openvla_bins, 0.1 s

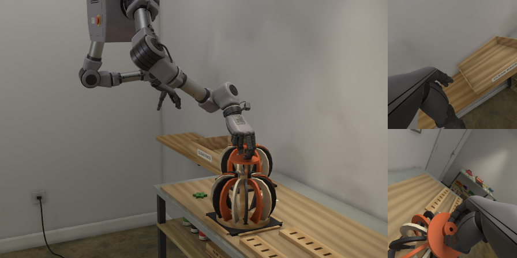R 175 87 1666, 1 98 21, 43 19 -88, 26, tips 15 26 124, 22 68 125, 5 68 125, -12 43 55, -28 40 51. L -133 -114 2576, 0 98 21, -90 10 -43, 96, tips 15 12 123, 26 -105 124, 5 -106 125, -16 -106 122, -40 -102 103. Base. Camera 697, 0 -98 -21

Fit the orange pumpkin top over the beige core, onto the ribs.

128 130 128 128 128 126 31 128 128 128 128 128 128 128 128 128 128 128 128 128 128 128 128 128 128 128 128 128 255 128 128 128 128 128 128 128 128 128 128 128 128 128 128 128 128 128 128
